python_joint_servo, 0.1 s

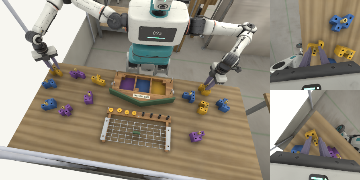R joints 40 118 -68 92 -68 67 -54, 212 -664 65, 0 0 -100, -46 89 0, 30. L joints 126 95 -126 133 87 -92 131, 294 379 64, 0 0 -100, 100 4 0, 30. Torso joints 327. Base. Camera 826 -118 878, -50 1 -87, -4 100 4
right.servo_j([0.701, 2.062, -1.190, 1.604, -1.187, 1.165, -0.935])
right.gripper.move(0.030)
left.servo_j([2.200, 1.663, -2.208, 2.325, 1.521, -1.598, 2.291])
left.gripper.move(0.030)
torso.move(0.327)
base.move(0.000, 0.000, 0.000)

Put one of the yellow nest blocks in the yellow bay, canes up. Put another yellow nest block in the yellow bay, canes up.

right.servo_j([0.708, 2.067, -1.199, 1.606, -1.180, 1.156, -0.943])
right.gripper.move(0.000)
left.gripper.move(0.000)
